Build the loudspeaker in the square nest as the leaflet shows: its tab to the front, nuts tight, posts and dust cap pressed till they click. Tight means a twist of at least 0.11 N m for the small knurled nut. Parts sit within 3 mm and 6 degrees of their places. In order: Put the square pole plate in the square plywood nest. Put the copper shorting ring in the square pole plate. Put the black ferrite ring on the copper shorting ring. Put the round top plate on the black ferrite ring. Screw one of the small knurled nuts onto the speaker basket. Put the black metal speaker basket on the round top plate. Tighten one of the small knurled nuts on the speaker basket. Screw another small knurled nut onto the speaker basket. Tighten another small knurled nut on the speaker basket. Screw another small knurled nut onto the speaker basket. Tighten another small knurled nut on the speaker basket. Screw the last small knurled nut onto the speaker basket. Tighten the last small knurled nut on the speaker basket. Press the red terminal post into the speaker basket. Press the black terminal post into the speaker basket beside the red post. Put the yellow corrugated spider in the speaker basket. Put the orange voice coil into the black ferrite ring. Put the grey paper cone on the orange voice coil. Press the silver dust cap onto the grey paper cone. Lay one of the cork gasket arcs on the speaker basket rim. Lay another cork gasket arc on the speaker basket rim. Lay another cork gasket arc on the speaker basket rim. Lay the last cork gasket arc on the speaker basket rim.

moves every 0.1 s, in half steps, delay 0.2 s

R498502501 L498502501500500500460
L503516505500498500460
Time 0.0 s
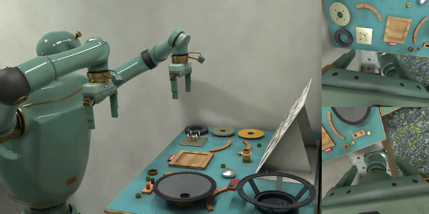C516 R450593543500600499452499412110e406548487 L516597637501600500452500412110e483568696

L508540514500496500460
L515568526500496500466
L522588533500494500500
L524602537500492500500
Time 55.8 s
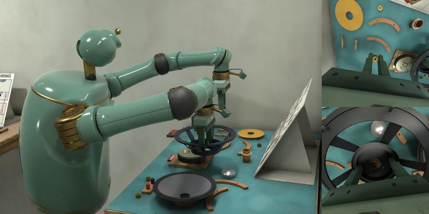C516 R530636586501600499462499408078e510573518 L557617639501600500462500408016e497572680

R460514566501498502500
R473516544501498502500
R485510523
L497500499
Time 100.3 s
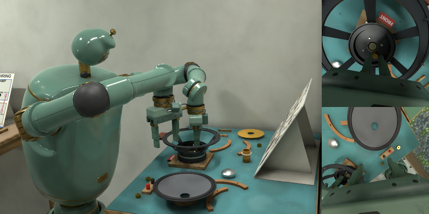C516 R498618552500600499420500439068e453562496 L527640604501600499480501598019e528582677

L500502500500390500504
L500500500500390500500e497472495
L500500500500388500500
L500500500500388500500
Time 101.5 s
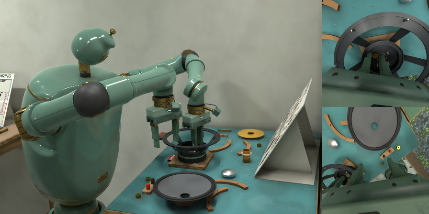C516 R498618552500600499420500439068e452562496 L528640604501600499452500412023e526568675

L500524500500466500500e502500496
L498520501500490500500e504510495
L498510501500498500477
hold
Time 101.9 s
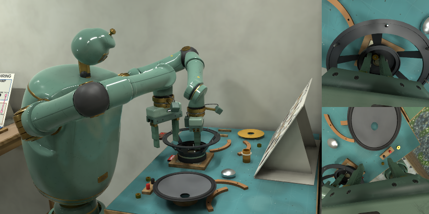C516 R498618552500600499420500439068e453562496 L528644604501600500485500401023e527566673

hold
hold
L500500500500508500500
L500500500499548498500
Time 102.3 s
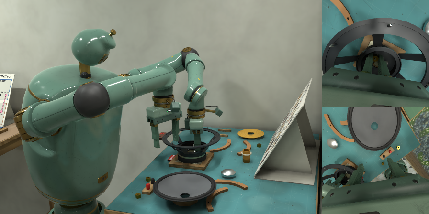C516 R498618552500600499420500439068e453562496 L528644604501600499485500401016e527567673

L500500500499594498500
L497500499500616500500
L497500499500620500500
L497500499500620500500
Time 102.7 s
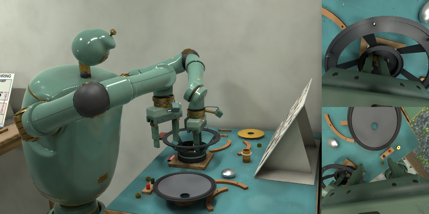C516 R498618552500600499420500439068e453562496 L528644604501600499444500417016e527570675

L497500499500620500500
L497502499500620500500
L497502499500620500500e502518503
L496502500500622500500
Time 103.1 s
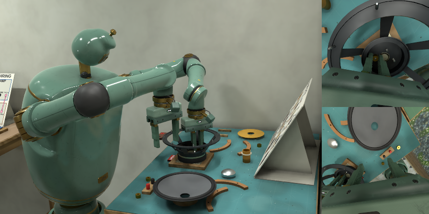C516 R498618552500600499420500439068e453562496 L528644604501600499401501489017e528576676

L497502502500622500500
L497502502500620500500
L497502502500612500500
L497502502500572500500
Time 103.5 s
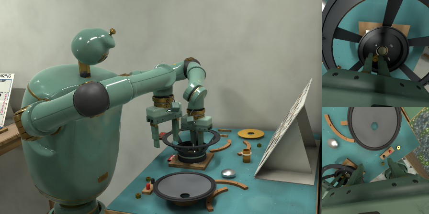C516 R498618552500600499420500439068e452562496 L527644604501600499436501577016e528580676

L498502501500530500500
hold
hold
L498502501500542500500
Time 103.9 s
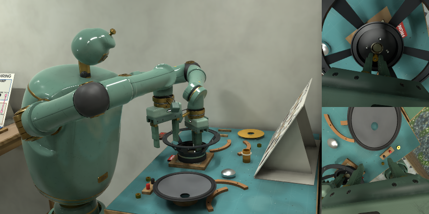C516 R498618552500600499420500439068e452562496 L527644604501600499463501593016e528582677

L498502501500578500500
L499502503500564500500
hold
hold
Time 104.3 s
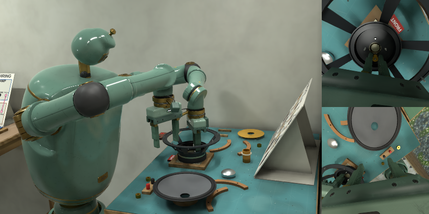C516 R498618552500600499420500439068e452562496 L527644604501600499499501600016e528584677

L498502501
L498502501500508500500
L498502501500542500500e500500500
L499502503500574500500
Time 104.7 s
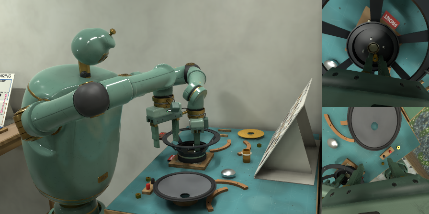C516 R498618552500600499420500439068e452562496 L527644604501600499503501600016e528584677

L499502503500560500500
L498502501500526500500
hold
hold
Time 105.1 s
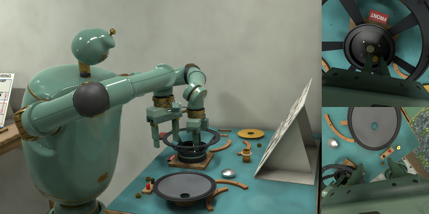C516 R498618552500600499420500439068e452562496 L527644604500600499538501593016e528585677

L498502501500542500500
L499502503500578500500
L501502502500560500500
L500502500500524500500
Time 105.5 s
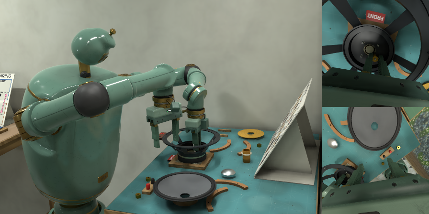C516 R498618552500600499420500439068e452562496 L527644604500600499556500583016e528587677

hold
hold
L500502500499544498500
L501502502499584498500
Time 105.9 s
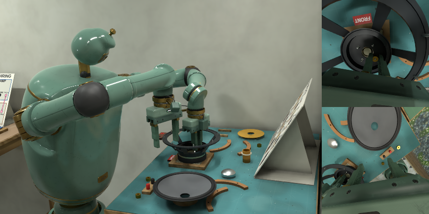C516 R498618552500600499420500439068e452562496 L527644604500600499570500572016e528587677

L501502502500602500500
L501502502500604500500
L500502500500606500500
L500502500500602500500
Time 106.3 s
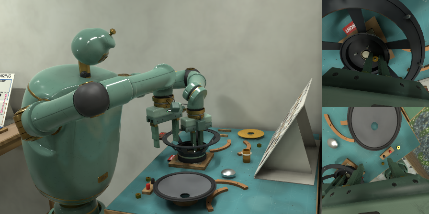C516 R498618552500600499420500439068e452562496 L528644604501600499597499523016e528591678

L500502500500580500500e500508500
L500502500500558500500
L498502501500550500500
L498500501500550500500e499530494
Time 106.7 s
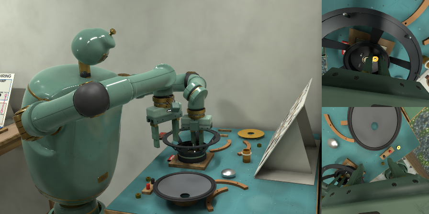C516 R498618552500600499420500439068e452562496 L528644604501600499590499456016e528593678

L498500501500536500500e497544495
L497502499500518500500
L497502499
hold
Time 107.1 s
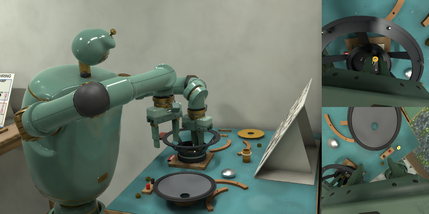C516 R498618552500600499420500439068e452562496 L528644605501600499576499435016e528600677

L497502499500500500515
L497502499500498500503
hold
hold
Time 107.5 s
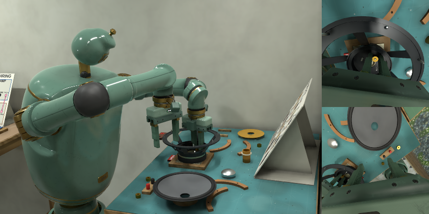C516 R498618552500600499420500439068e452562496 L528644604501600499576499435019e528600677

hold
L498492501500496500500
L499480503500490500504
L498478501500464500500
L498486501500424500500
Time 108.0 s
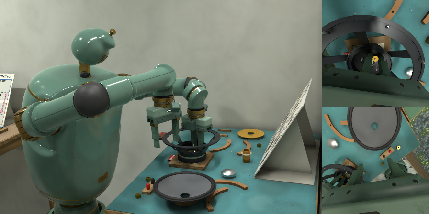C516 R498618552500600499420500439068e452562496 L528642605501600499578499437023e528598677

L498496501500398500500
L498500501500390500500
L497500499500388500500
L497500499500388500500
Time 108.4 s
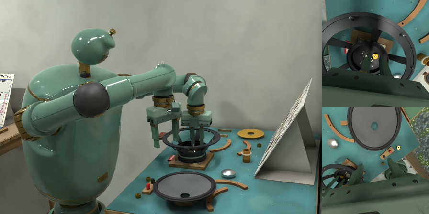C516 R498618552500600499420500439068e452562496 L528640605501600499599499487023e528593677

L497500499500388500500
L497502499500388500500
L497504499500388500500
L497506499500388500500
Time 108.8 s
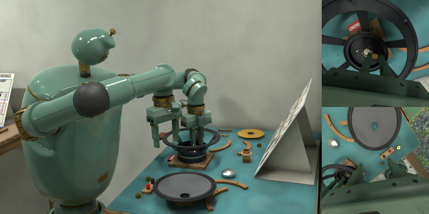C516 R498618552500600499420500439068e452562496 L527640604500600499571500571023e529589677

L500512500500412500500
L500522500500452500500
L498524501500482500500
L498514501500494500477
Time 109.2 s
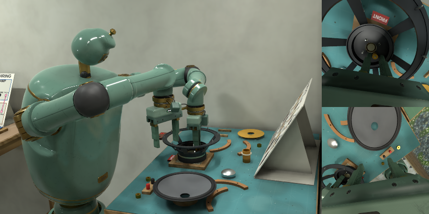C516 R498618552500600499420500439068e452562496 L527642604500600499519501598023e529587677

hold
hold
hold
hold
